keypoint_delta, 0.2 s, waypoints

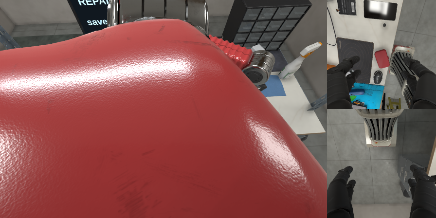R 313 594 -41, 0 100 0, -7 0 100, 126, tips 18 -74 147, 18 74 147, -18 74 147, -18 -74 147. L 260 593 320, 0 100 0, 20 0 -98, 100, tips 18 58 147, 18 -58 147, -18 -58 147, -18 58 147. Camera 798, 0 88 47, 100 0 0

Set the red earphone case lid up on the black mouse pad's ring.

R500500500 L478543492511500509487500491t500501501i500508501m500508501r500492501
